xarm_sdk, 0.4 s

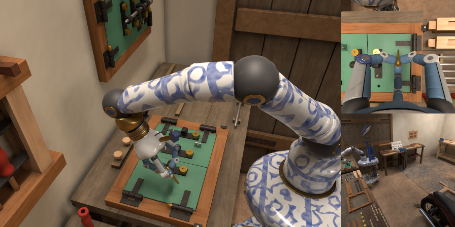R 443 151 915, -52 -1 -86, 43 86 -27, 9, tips 0 -13 132, 11 6 132, -11 6 132. Base. Camera 273 645 1557, 24 -73 -64, -95 -30 -1
arm.set_servo_cartesian([442.6, 151.2, 915.0, -162.7, -26.1, 145.6])
arm.set_gripper_position(54)
arm.move_thumb(0.0, -12.7, 132.0)
arm.move_index(11.0, 6.0, 132.2)
arm.move_middle(-10.9, 5.8, 132.2)
base.move(0.0, 0.0, 0.0)

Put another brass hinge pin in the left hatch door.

arm.set_servo_cartesian([457.0, 156.4, 873.9, -165.3, -23.9, 146.9])
arm.set_gripper_position(0)
arm.move_thumb(0.0, -10.5, 130.8)
arm.move_index(7.0, 3.9, 129.4)
arm.move_middle(-7.6, 3.9, 130.1)
base.move(0.0, -0.1, 0.0)
